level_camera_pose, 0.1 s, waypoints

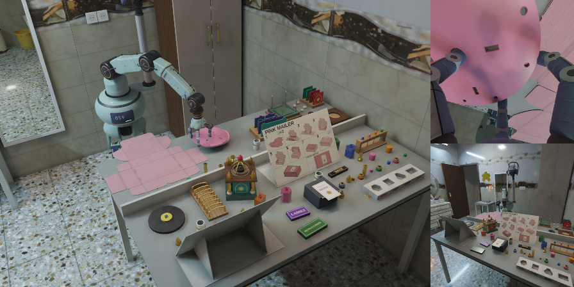R -138 1213 1852, 2 100 2, -90 2 -44, 103, tips 0 -63 147, 49 29 147, -50 29 147. Base. Camera 1271, -2 56 83, 100 4 0
R465803713502600502410502456103t500500500i500500500m500500500 B500500500

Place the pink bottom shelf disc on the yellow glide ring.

R466803713497600499410497456087t500516499i487489499m513489499
